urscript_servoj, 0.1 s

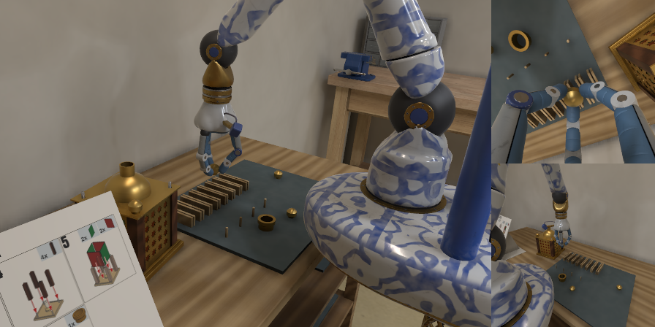R joints -7 22 8 120 -6 38 -11, 437 96 160, 0 -1 -100, 86 51 0, 19, tips 0 -17 146, 15 8 147, -16 9 146. Torso joints 577. Base. Camera -58 820 542, 46 -80 -39, -85 -52 6
servoj([-0.1277, 0.3916, 0.1467, 2.0914, -0.1045, 0.6635, -0.1839])
rq_move(222)
set_thumb([0.000, -0.017, 0.146])
set_index([0.015, 0.008, 0.147])
set_middle([-0.016, 0.009, 0.146])
set_torso([0.577])
set_base([0.000, 0.000, 0.0000])

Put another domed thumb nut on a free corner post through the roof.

servoj([-0.1189, 0.4184, 0.2353, 1.9858, -0.1458, 0.7579, -0.4111])
rq_move(248)
set_thumb([0.000, -0.004, 0.140])
set_index([-0.002, -0.001, 0.137])
set_middle([0.000, 0.000, 0.137])
set_base([0.000, 0.000, 0.0001])
